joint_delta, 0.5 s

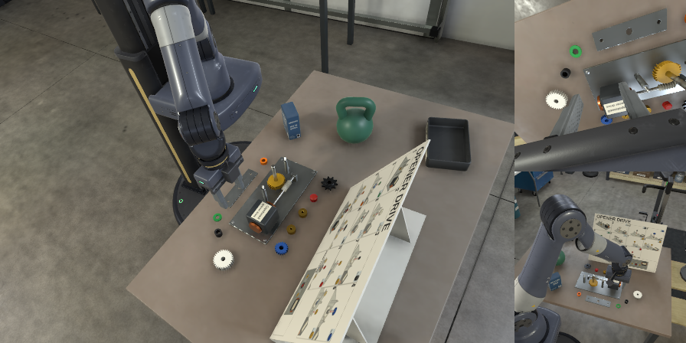R joints 50 37 95 4 44 -47, 352 -329 844, 9 -2 -100, 10 99 -1, 56. Torso joints 451. Base. Camera 754 -677 1541, -42 48 -77, 86 48 -17

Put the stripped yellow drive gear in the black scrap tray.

R370426616546409593500 B500500500
